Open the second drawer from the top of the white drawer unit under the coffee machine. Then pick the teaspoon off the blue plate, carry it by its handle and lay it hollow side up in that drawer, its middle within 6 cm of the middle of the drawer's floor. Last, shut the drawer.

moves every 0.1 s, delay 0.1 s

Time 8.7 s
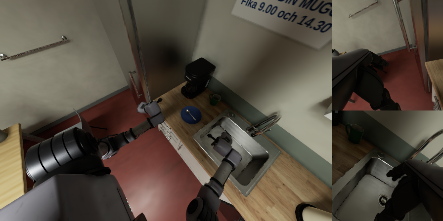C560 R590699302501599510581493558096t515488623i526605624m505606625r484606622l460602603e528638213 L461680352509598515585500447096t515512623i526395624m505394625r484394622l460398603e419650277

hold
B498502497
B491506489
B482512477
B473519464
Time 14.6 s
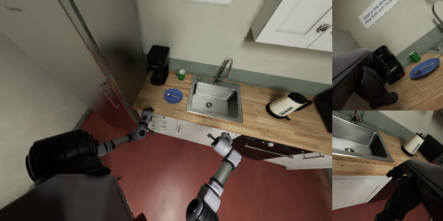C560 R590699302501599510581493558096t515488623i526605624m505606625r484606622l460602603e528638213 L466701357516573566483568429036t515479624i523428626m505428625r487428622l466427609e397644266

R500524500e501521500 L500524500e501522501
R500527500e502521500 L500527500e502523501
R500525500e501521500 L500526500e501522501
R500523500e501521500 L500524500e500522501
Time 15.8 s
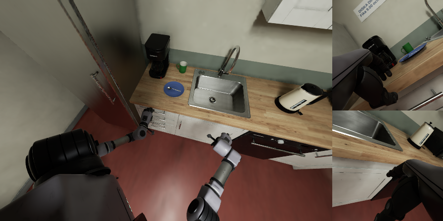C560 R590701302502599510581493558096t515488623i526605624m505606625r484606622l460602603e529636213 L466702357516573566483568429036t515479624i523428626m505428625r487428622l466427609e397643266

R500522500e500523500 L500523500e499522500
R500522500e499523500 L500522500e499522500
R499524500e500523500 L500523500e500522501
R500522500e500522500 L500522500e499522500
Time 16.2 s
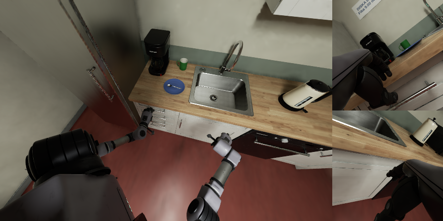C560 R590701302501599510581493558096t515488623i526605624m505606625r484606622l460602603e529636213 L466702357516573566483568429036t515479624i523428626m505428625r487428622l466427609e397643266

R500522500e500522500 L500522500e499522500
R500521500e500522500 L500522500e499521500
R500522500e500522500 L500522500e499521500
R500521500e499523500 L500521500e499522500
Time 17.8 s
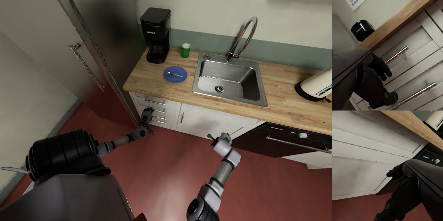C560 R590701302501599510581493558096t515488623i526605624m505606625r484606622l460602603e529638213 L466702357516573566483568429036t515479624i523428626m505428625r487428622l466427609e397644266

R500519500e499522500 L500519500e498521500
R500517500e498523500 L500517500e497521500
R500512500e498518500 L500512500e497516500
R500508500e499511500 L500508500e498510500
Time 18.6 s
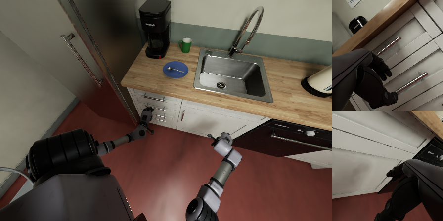C560 R589699302501599510581493558096t515488623i526605624m505606625r484606622l460602603e528638213 L466700357516573566483568429036t515479624i523428626m505428625r487428622l466427609e396643266

hold
L501501501i500501500
L502504507500501500500t500499500r500503500l501503500
L504508515t500494499i500504499m500502499
L506513525t500499500i500502500m500501500r500501500l500501500
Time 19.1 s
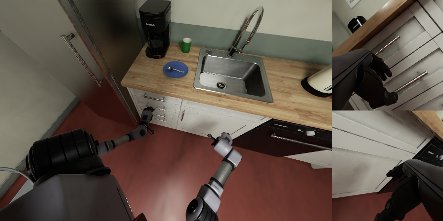C560 R590699302501599510581493558096t515488623i526605624m505606625r484606622l460602603e528638213 L467702360517573566482568429034t515477624i523429625m505428625r487430622l467429609e398644269

L508517532t500498500i500502500r500501500l500501500
L508519534t500492499i500504500m500502500
L508519531500501500500t500501500i500501500m500499500
L506518525t500502500i500499500m500501500
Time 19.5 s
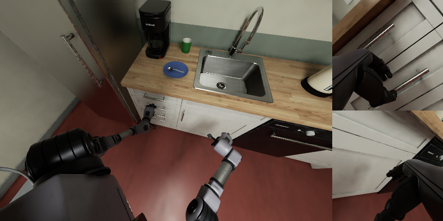C560 R590699302502599510581493558096t515488623i526605624m505606625r484606622l460602603e528638213 L470708371517573566482568429026t515472624i522433625m505430625r487431622l467430609e405646276

L505517519m500501500
L504516515
L503513512
L501508507
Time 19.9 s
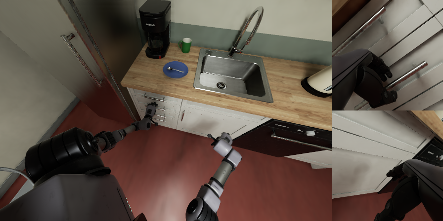C560 R590699302502599510581493558096t515488623i526605624m505606625r484606622l460602603e528638213 L472715379518573566482569430031t515476624i522431625m505430625r487431622l467430609e415647284

hold
hold
hold
Lt500499500i500502500m500501500r500502500l500502500
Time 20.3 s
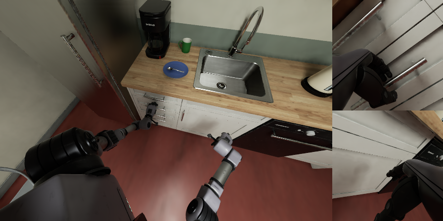C560 R589699302501599510581493558096t515488623i526605624m505606625r484606622l460602603e528638213 L472716380518573566481568429030t515476624i522431625m505431625r487431622l467430609e417647286

Lt500496500i500505500m500504500r500505500l501505500
Lm500504500
Lt500496500i500505500m500505500r500505500l501505500
Lt500497500i500505500m500505500r500505500l501505500
Lt500497500i500505500m500504500r500505500l501505500
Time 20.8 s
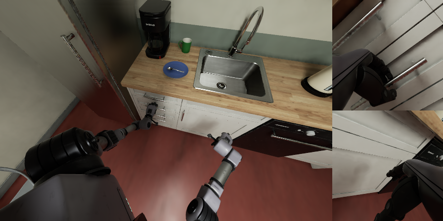C560 R590699302501599510581493558096t515488623i526605624m505606625r484606622l460602603e528638213 L472716380518573566481568429022t515472624i522436625m505435625r488436622l468435609e417647286

Lt500497500i500505500m500505500r500505500l501505500
Lt500497500i500505500m500505500r500505500l501505500
Lt500496500i500505500m500505500r500505500l501505500
Lt500496500i499505500m500505500r500505500l501505500
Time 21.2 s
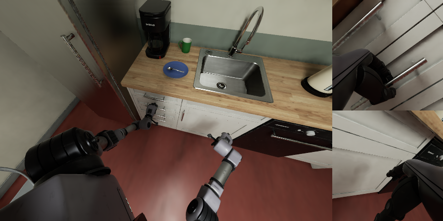C560 R590699302501599510581493558096t515488623i526605624m505606625r484606622l460602603e528638213 L472716380518573566481568429011t515468624i521443626m505442625r488443622l470442609e417647286

Lt500496500i499506500m500505500r500505500l501505500
Lt500496500m500505500r500501500
Lt500495499i500503499m500500499r500502499l501504500
Lt501484494i499508496m500502498r500504498l500502499
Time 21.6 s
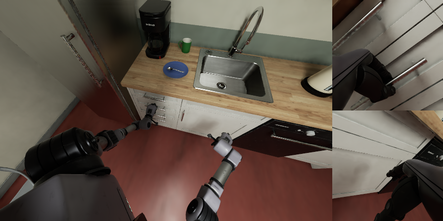C560 R590699302501599510581493558096t515488623i526605624m505606625r484606622l460602603e528638213 L472716380518573566481568429004t515466625i521447626m505447625r489446622l471447610e417647286

Lt503475489i499513493m500504497l500503499
Lt503473488i499513493m500506497r500505498l500504499
L500499498i499513494m500506497l500503499
L498499491l500504499
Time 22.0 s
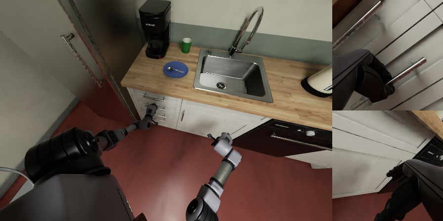C560 R590699302502599510581493558096t515488623i526605624m505606625r484606622l460602603e528638213 L472717380517573566481568429000t515463624i521449624m505448624r489447622l471447610e418647286

L495499480m500505498l500504499
L490499464i499514494l500504499
L486500449501499499500
L483500439
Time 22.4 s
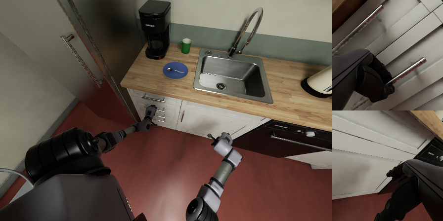C560 R590699303502599511581493558096t515488623i526605624m505606625r484606622l460602603e528638212 L470717375517573566481568430000t515463624i521448625m505448625r489446622l471447610e414648281

L483499441
L484499446501500499500
L484499447
L484499445
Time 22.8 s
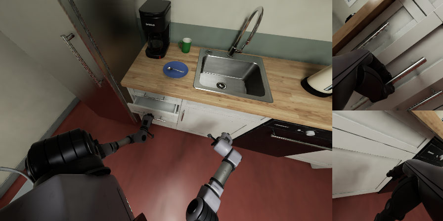C560 R590699302501599510581493558096t515488623i526605624m505606625r484606622l460602603e528638213 L464717350517572567481570431000t515463624i521449625m505449624r489446622l471447610e402647262

R499501499 L483500443
L483500444501500499500
L483500445
L483500445
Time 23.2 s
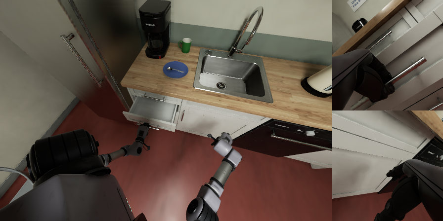C560 R590699302501599510581493558096t515488623i526605624m505606625r484606622l460602603e528638213 L459717331517571568481570431000t515463623i521449625m505449624r489446622l471447610e397644251

L482500445
L482500446
L483500448501500498500
L486500458
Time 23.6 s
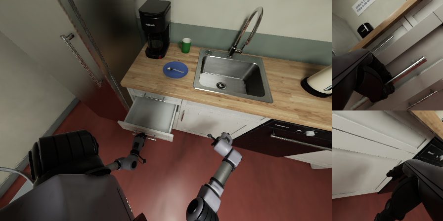C560 R590699302502599510581493558096t515488623i526605624m505606625r484606622l460602603e528638213 L452717307517571568481571432000t515463623i521449625m505449624r489446622l471447610e393638234

L489500471
L493499485
hold
hold
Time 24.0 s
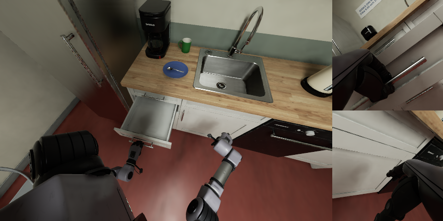C560 R590699302502599510581493558096t515488623i526605624m505606625r484606622l460602603e528638213 L449717297518570569482571433000t515463623i521449625m505449624r489446622l471447610e392636229

hold
Lt502480492i499510495m500503498r500503499l500503499
Lt501493498i500504499m500501500r500501500l500501500
Lt500501500i500499500m500499500r500499500l500499500
hold
Li500500499m500499499r500499499l500499500
Lt500500499i500499500r500499500l500499500
Lt500502500i500497500m500497500r500497500l500498500
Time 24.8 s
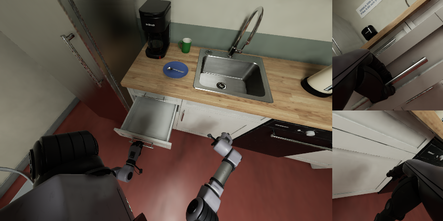C560 R590699302501599510581493558096t515488623i526605624m505606625r484606622l460602603e528638213 L449717297518570569482571432004t515465624i521446625m505446624r488444622l470445610e392636229

Lt500506500i501491500m500491500r499492500l499493500
Lt500511500i501487500m500486500r499492499l497486500
Lt500509500i501488500r499492499l498490499
Lt500505501m500493501r499493500
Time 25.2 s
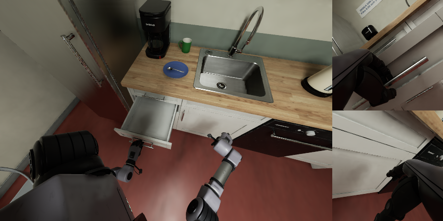C560 R590699302501599510581493558096t515488623i526605624m505606625r484606622l460602603e528638213 L449717297518570569482571432026t515475624i522434625m505434624r488436621l468433610e392636229

Lt500500501m500498501l499497500
L499499499
L498493493
L496486486
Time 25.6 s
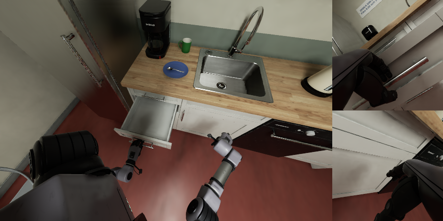C560 R590699302501599510581493558096t515488623i526605624m505606625r484606622l460602603e528638213 L449716297518570569482571432029t515475625i522432625m505432625r487431622l467431610e392636229

L495475481
L495467481
L497467488
L499473495
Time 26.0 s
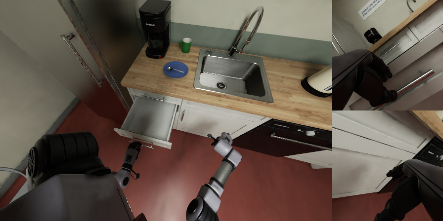C560 R590699302501599510581493558096t515488623i526605624m505606625r484606622l460602603e528638213 L447704289518570569482571432029t515475625i522431625m505432625r487431622l467430610e386626220

L500484500
hold
hold
hold
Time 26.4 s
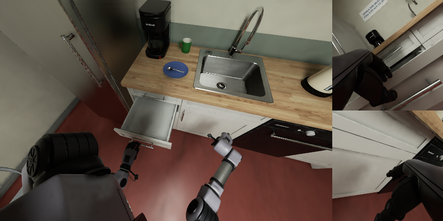C560 R590699302501599510581493558096t515488623i526605624m505606625r484606622l460602603e528638213 L447700289518570569482571432029t515475625i522431625m505432625r487431622l467430610e384624218

Lt500501500i500498501m500501500
Lt500509501i501489502m500509494r500505498l500501499
Lt500522501i502479502m500519478r502521485l503514495
Lt500531499i503470499m500523460r502527467l505527481
Lt500528497m500514460r501522454l506530460
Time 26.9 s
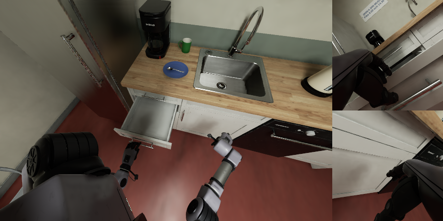C560 R590699302501599510581493558096t515488623i526605624m505606625r484606622l460602603e528638213 L447700289518570569482571432044t515489626i524415628m505448610r488446612l469440606e384624218

Li501486497m500504474r500509465l503516459
Lm500500489r500501483l500504474
Lm500500496r500500494l500499490
Lr500499496l500499496
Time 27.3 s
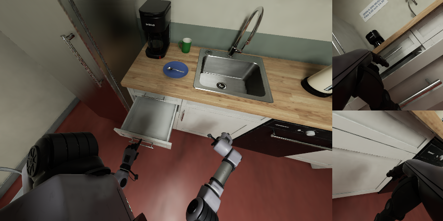C560 R590699302501599510581493558096t515488623i526605624m505606625r484606622l460602603e528638213 L447700289518570569482571432070t515511623i526396625m505456576r489461571l473463564e384624218

Lr500499496
hold
hold
L501490501t500492501i499507501
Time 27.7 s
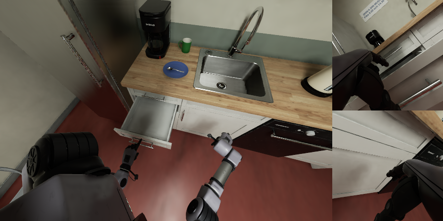C560 R590699302501599510581493558096t515488623i526605624m505606625r484606622l460602603e528638213 L447700289518570569482571432071t515512623i526395624m505456574r489460566l473462560e384624218

L501479503t500489501i499510501
L502465507t500487501i499512501
L504456511500499500500t500489497i499510497
L510452519500498500500t500489492i499510493
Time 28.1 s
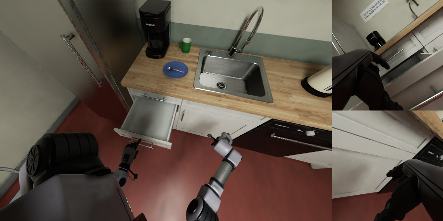C560 R590699302501599510581493558096t515488623i526605624m505606625r484606622l460602603e528638213 L447692290518570569482571432055t515501624i525406626m505456574r489460566l473462560e382620217

L516455526501498500500t500489488i499510489
L521461533501497500500t500490487i499509487
L523465537501496500500t500490492i499509491
L524467538501496500500t500490496i499509496
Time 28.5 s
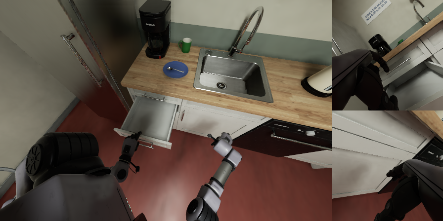C560 R590699302501599510581493558096t515488623i526605624m505606625r484606622l460602603e528638213 L453674301516570569484571431033t515486612i524421614m505456574r489460566l473462560e380618217

L525466539501496500500t500490499i499510499
L525466539500496500500t500495500
L525467538500496500500i499505500
L525467539501496500500i500504500
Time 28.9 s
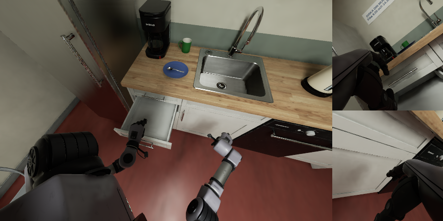C560 R590699302502599510581493558096t515488623i526605624m505606625r484606622l460602603e528638213 L462660316512570570488571431016t515475609i523432609m505456574r489460566l473462560e387628222

L525468540501496500500
L525469541499496500500t500498500
L526471543498496500500
L526475545497496501500t500498499i500503499m500500499l500500499
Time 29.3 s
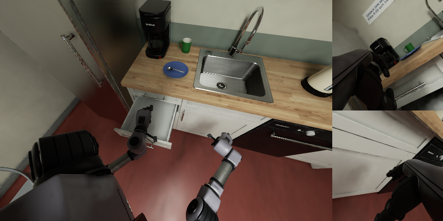C560 R590699302502599510581493558096t515488623i526605624m505606625r484606622l460602603e528638213 L474646335509571570492570429013t515474609i522436609m505456574r489460566l473462560e407646237

L526478546496497501500i500500501m500500501l500501500
L526482547494498501500i500501500m500500501
L526485549492498501500t500499500i500498500
L527489551491498502500i500499500
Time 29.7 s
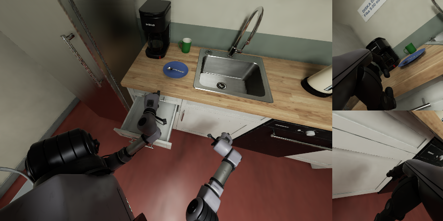C560 R590699302502599510581493558096t515488623i526605624m505606625r484606622l460602603e528638213 L484637353507576565493565425011t516473608i522437610m505457575r489460566l473463560e424653262

L526492552490499502500m500500499l500499500
L525495551489500502500t500499500
L524498552488500501500
L525499553488500501500
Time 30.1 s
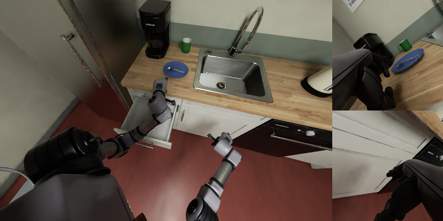C560 R590699302502599510581493558096t515488623i526605624m505606625r484606622l460602603e528638213 L495635374505584553492554416011t516472608i522436610m505456574r489460566l473462560e437649287

L525500554487500501500
L525500553487500502500
L525500554487500502500
L525501553488500501500
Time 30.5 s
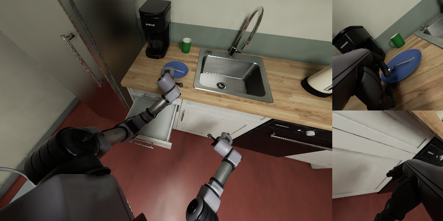C560 R590699302502599510581493558096t515488623i526605624m505606625r484606622l460602603e528638213 L505635395503593537490537408010t516471608i522436610m505456574r489460566l473462560e453638306

L524501552488500501500
L524501552488500501500
L522500548489500501500
L518501538492500501500
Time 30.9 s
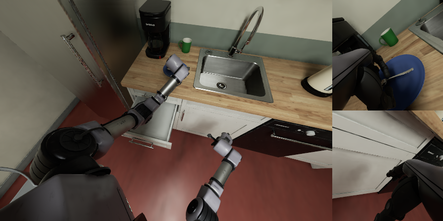C560 R590699302502599510581493558096t515488623i526605624m505606625r484606622l460602603e528638213 L514635413502598522488522403010t516471608i522436610m505456574r489460566l473462560e466624317

L513501528494499501500
L507502515497499500500
L502501505
hold
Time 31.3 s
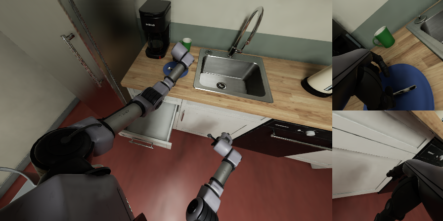C560 R590699302502599510581493558096t515488623i526605624m505606625r484606622l460602603e528638213 L520635425502599512488513401010t516471608i522436610m505456574r489460566l473462560e478605324

hold
hold
hold
L499509501500501500500
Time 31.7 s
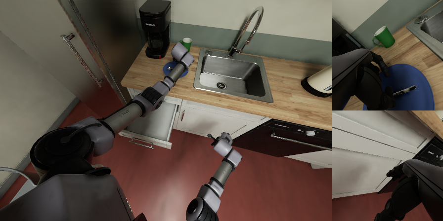C560 R590699302501599510581493558096t515488623i526605624m505606625r484606622l460602603e528638213 L520636425502599513489513401010t516471608i522436610m505456574r489460566l473462560e478605324

L498518502499502500500
L497525502499502500500
L498525502500502500500
L499523501
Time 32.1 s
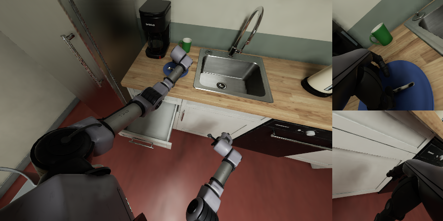C560 R590699302501599510581493558096t515488623i526605624m505606625r484606622l460602603e528638213 L519643425502599512486512402010t516471608i522436610m505456574r489460566l473462560e477607324

L500517500
L500513500
L500511500
L500508500
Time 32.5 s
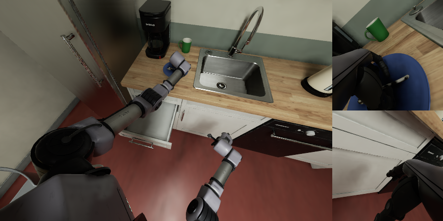C560 R590699302502599510581493558096t515488623i526605624m505606625r484606622l460602603e528638213 L519650426502599512485512402010t516471608i522436610m505456574r489460566l473462560e477607323

hold
hold
hold
Lt500498501i500504500
Lt500496501i500505500
